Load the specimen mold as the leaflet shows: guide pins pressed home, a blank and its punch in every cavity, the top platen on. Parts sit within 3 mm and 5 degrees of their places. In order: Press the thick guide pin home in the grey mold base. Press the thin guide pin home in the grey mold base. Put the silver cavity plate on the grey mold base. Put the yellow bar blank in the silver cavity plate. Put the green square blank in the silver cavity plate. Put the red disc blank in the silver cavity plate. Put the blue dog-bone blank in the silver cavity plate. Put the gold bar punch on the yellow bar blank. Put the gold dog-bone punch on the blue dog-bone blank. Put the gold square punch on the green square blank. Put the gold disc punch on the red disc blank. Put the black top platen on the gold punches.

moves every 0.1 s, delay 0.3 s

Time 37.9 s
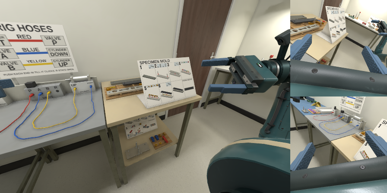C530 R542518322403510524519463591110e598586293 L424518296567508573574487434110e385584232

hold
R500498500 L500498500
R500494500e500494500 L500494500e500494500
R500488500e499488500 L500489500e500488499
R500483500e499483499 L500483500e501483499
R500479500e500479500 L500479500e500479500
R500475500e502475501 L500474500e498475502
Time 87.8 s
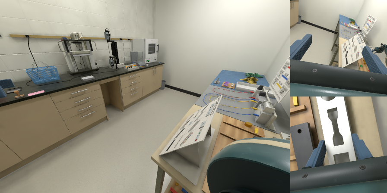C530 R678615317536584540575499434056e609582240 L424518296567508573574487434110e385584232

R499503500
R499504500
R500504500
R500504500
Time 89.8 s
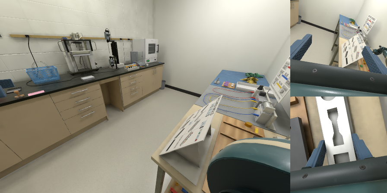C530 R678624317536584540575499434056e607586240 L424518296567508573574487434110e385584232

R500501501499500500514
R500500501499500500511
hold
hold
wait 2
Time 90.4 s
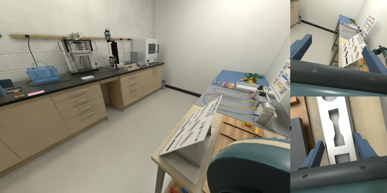C530 R679624318537584540575499434067e607585241 L424518296567508573574487434110e385584232

R500499499
R500491499501500500500
R500480500
R501466504502501499500
R503456512502502499500
R505454526502502499500
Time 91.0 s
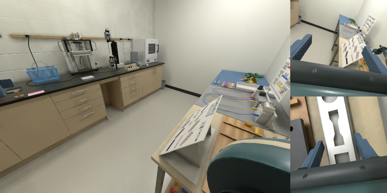C530 R678622317537584540575499434067e607585240 L424518296567508573574487434110e385584232

R507460540502502498500
R509473551502503498500
R510485557503503498500
R510494559503502498500
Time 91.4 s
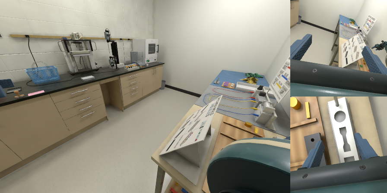C530 R680603326539582542573500432067e612579244 L424518296567508573574487434110e385584232

R509499558502502498500
R508502549502502498500
R506503540502501498500
R505505527
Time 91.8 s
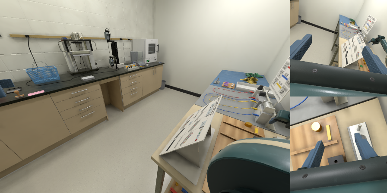C530 R684597351542580543571501429067e617570264 L424518296567508573574487434110e385584232

R503506517501501499500
R502505508
hold
hold
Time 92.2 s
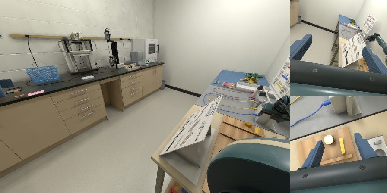C530 R687599366545578544569501428067e616561282 L424518296567508573574487434110e385584232

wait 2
R500501500
R500505500e500506500 L500505500e500505500
R500512500e500513500 L500513500e500513500
R500520500e500520500 L500520500e500520500
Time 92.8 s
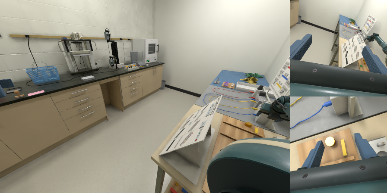C530 R687599367546577544569501427067e616560284 L424518296567508573574487434110e385584232

R500524500e500523500 L500524500e501524499
R500527500e499524500 L500527500e502526497
R500524500e500522500 L500524500e501523498
R500520500e500520500 L500520500e500520500
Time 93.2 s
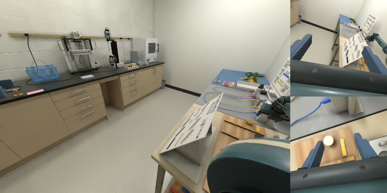C530 R687600367546577544569501427067e616560284 L424518296567508573574487434110e385585231

R500516500e500519500 L500516500e499517502
R500510501e501514500 L500509500e498511504
hold
R500499500
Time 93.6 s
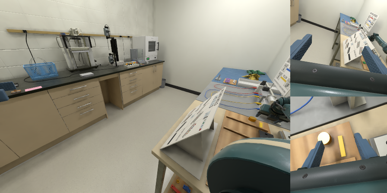C530 R687601367546577544569501427067e615561284 L424519296567508573574487434110e386586231

hold
hold
R500502500500500500462
R500508500
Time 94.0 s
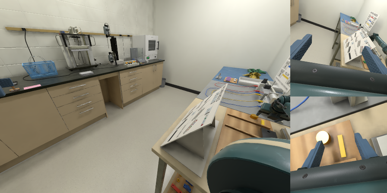C530 R687599368546577544569501427067e616560284 L424517296567508573574487434110e385584232

R500514500
R500516500
R500516500
R500513500
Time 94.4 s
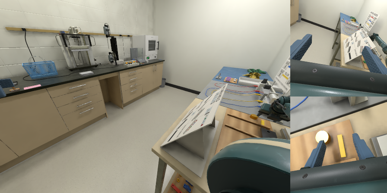C530 R687601367546577544569501427054e615560284 L424517296567508573574487434110e385584232

R500510500
R500506500
hold
hold
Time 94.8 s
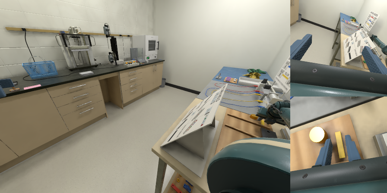C530 R687607367546577544569501427029e615562285 L424517296567508573574487434110e385584232

hold
R500499500
R500498500
hold
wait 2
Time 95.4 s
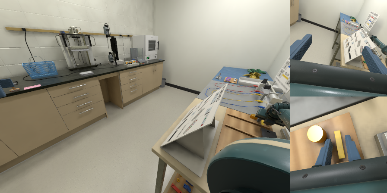C530 R687609367546577544569501427029e614562285 L424517296567508573574487434110e385584232

R500500500500500500481
hold
hold
hold
hold
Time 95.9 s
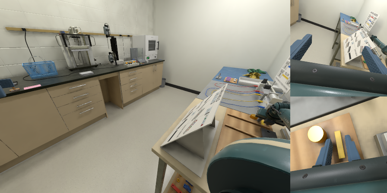C530 R687608367546577544569501427028e615562285 L424517296567508573574487434110e385584232

hold
R500495500500500500497
R500486500
R498473499500498500500
R494462497500495500500
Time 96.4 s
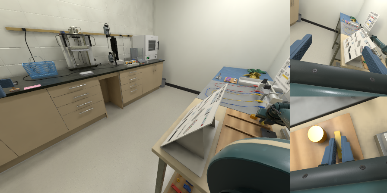C530 R687608367546577544569501427012e615562285 L424517296567508573574487434110e385584232

R486454496501490500500
R478449494501486500500
R471447493500483499500
R466449495500480499500
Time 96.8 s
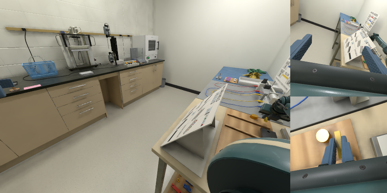C530 R686597367544577546572501430012e616560282 L424517296567508573574487434110e385584232

R462452497501478500500
R458454498501478500500
R454456499501478500500
R451459500501478501500
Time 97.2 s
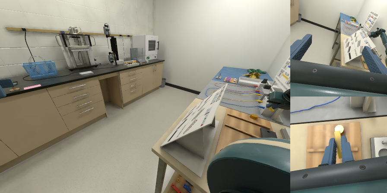C530 R673574364532576556587500450012e618561275 L424517296567508573574487434110e385584232

R448463501501479501500
R446467501501480500500
R444470501501482500500
R442473501500484501500
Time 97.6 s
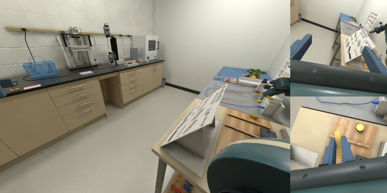C530 R653554363512575565598501482012e618559276 L424517296567508573574487434110e385584232

R440477500500485501500
R439481499500486500500
R437485499500487501500
R436488498500488501500
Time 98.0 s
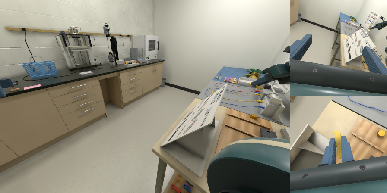C530 R629541363494575566600500508012e618557279 L424517296567508573574487434110e385584232

R436492496500487501500
R437495494500486501500
R436497492500484500500
R435499491499483500500e499488507
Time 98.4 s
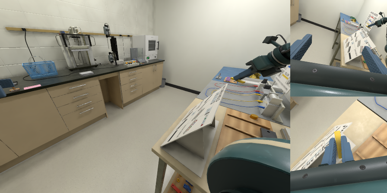C530 R602534362482575564596500527012e617554283 L424517296567508573574487434110e385584232

R435502488499481500500
R436504485499479500500
R438505483499477501500
R438507481499476501500
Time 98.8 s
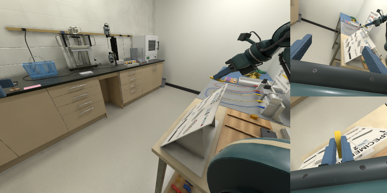C530 R574533358468575558588500548012e616551286 L424518296567508573574487434110e385584232

R439508478499476500500
R439508476499476500500
R442508474500477500500
R445509472500479500500
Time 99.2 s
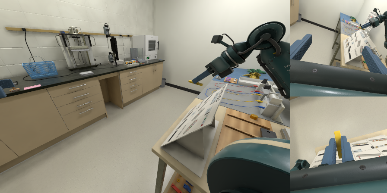C530 R547535350452576544567500574012e615546291 L424518296567508573574487434110e385584232

R451508472499482500500
R461507475499486500500
R470506480500490500500
R479504486500493501500e493494509
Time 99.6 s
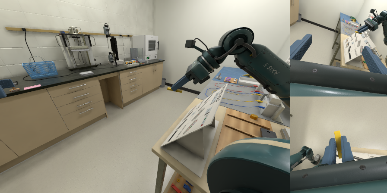C530 R522539338441577525538500592012e611538297 L424518296567508573574487434110e385584232

R488503492499496501500
R496501497
R499499499
hold
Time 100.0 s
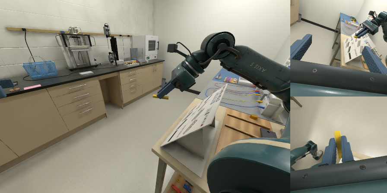C530 R508542329438577515523500597012e608532302 L424518296567508573574487434110e385584232

hold
R500499500 L500499500
R500494500e500493500 L500494500e500494500
R500486500e500486500 L500487500e500486500
R500480500e500481501 L500480500e499480500
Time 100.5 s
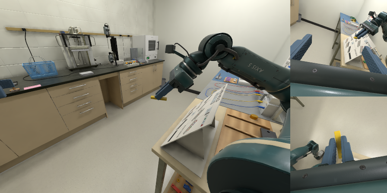C530 R507542328438577513522501598012e607532303 L424518296567508573574487434110e385584232

R500476500e499478501 L500476500e498476501
R500474500e499476501 L500474500e498475502
R500478500e499478500 L500478500e499478501
R500481500e500480500 L500480500e500481500
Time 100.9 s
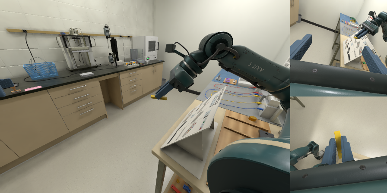C530 R507542328438577513522501598012e607531303 L424517296567508573574487434110e385584232

R500481500e500481500 L500481500e500481500
R500482500e500482500 L500482500e501482499
R500481500e500480500 L500481500e501481499
R500479500e500479500 L500479500e500479500
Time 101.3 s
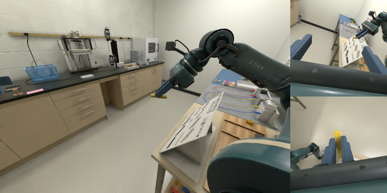C530 R507540328438577513522501598012e607530303 L424516296567508573574487434110e384583232

R500479500e500479500 L500480500e500480500
R500481500e500480500 L500480500e500480500
R500482500e500481500 L500482500e501482499
R500487500e501483499 L500487500e503486497
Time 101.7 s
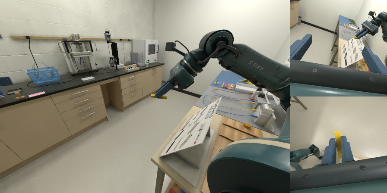C530 R507540328438577513522501598012e607531303 L424516296567508573574487434110e385583232

R500493500 L500493500
hold
hold
hold
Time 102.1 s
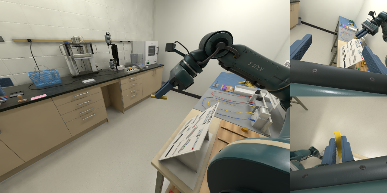C530 R507542328438577513522501598012e607531303 L424517296567508573574487434110e385584232

hold
B501500498
L500500500 B504501488
B509503472
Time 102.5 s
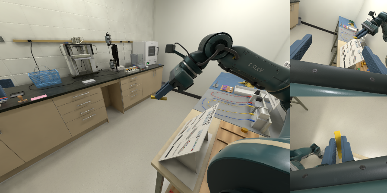C530 R507542328438577513522501598012e607531303 L424518296567508573574487434110e385584232

B514505456
B519506444
B521507436
B522507435
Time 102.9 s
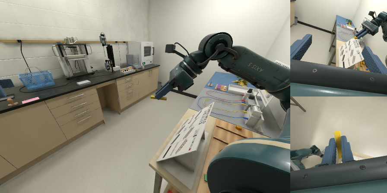C530 R507542328438577513522501598012e606531304 L424517296567508574574487434110e386584229

B520507439
B517505449
R500500499 B513504461
B508502476
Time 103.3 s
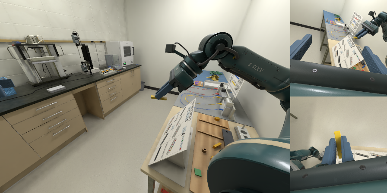C530 R507542328438577513522501598012e606531304 L424518296567508573574487434110e386584228

hold
hold
hold
hold
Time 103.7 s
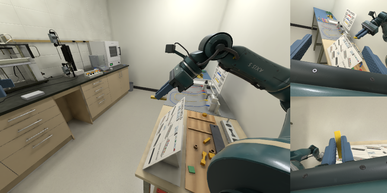C530 R507542328438577513522501598012e607531303 L424518296567508573574487434110e385584231

hold
R510498502502500500500
R522495505504499501500
R535492508507498502500
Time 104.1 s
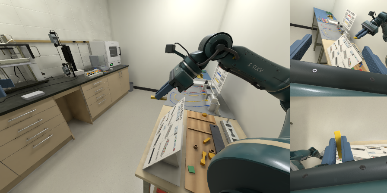C530 R507542328438577513522501598012e607531303 L424518296567508573574487434110e385584232

R545490511511498503500
R553489513514498505500
R557488513517499507500
R559488513519502511500e509547460
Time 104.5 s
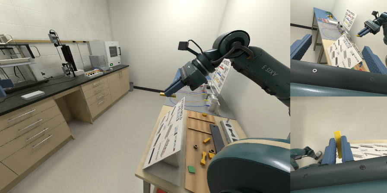C530 R518539331436574519520493598012e611537298 L424518296567508573574487434110e385584232

R557490511519504515500
R553496508517508518500
R548504506513512521500
R545517506506517521500
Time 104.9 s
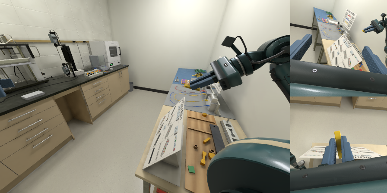C530 R543534337426556537524470593012e617557282 L424517296567508573574487434110e385584232

R544528508500520520500e476545458
R542538511495521517500e477534459
R542545513491522514500
R541549513488522511500
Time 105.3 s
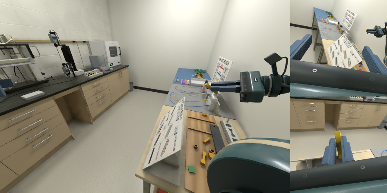C530 R565538340424525560552469579012e612581264 L424517296567508573574487434110e385584232

R540552513487521508500
R539552512487520506500
R539552510486520505500
R540553507485521503500
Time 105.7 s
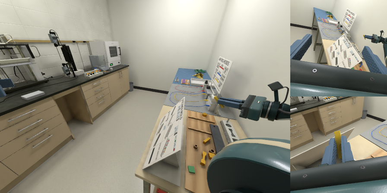C530 R583558346443521579580492559012e602594247 L424517296567508573574487434110e385584232

R541554505485520502500
R541554502485520501500
R541554499484520501500
R541554495484520500500
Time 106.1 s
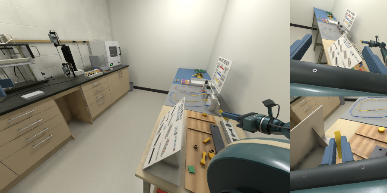C530 R601581350467536587594508532012e598595239 L424517296567508573574487434110e385584232

R541552492484520498500
R540550488484520498500
R538547486484519498500
R533541486486517497500
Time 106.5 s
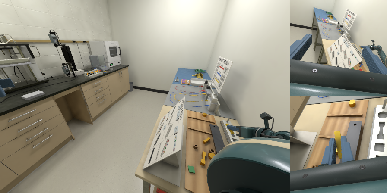C530 R620605349493557582599512500012e598594236 L424517296567508573574487434110e385584232

R527532487488514497500
R520523489491510498500
R513516492494507498500
R506508496
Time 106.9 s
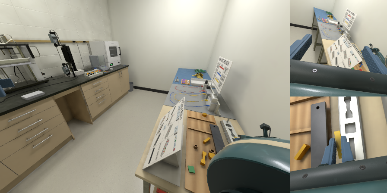C530 R635625344516573567596505471012e598594238 L424517296567508573574487434110e385584232

hold
hold
hold
R499501500
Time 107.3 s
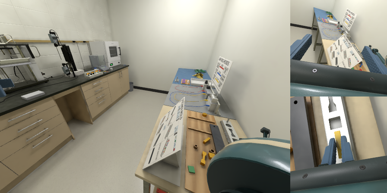C530 R640631341523577559593501463012e599595239 L424517296567508573574487434110e385584232

R499502500
R499502500499500501500
R499502500
R499503500
R499505500
R500505500
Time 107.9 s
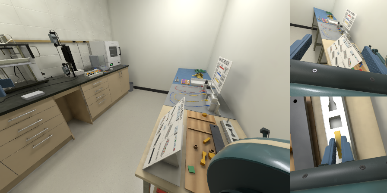C530 R640632341523577559593501463012e598595239 L424517296567508573574487434110e385584232

R500505500
R500505500
R500504500
R500504500
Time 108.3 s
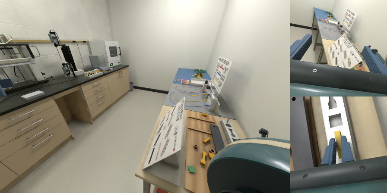C530 R640633341522578559593501463012e598595240 L424517296567508573574487434110e385584232

R500504500
R500503500
hold
hold
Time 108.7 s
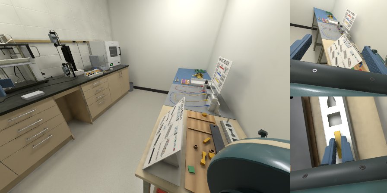C530 R640635341522578559593501463012e598596240 L424517296567508573574487434110e385584232

R500502500500500500534
hold
hold
hold
hold
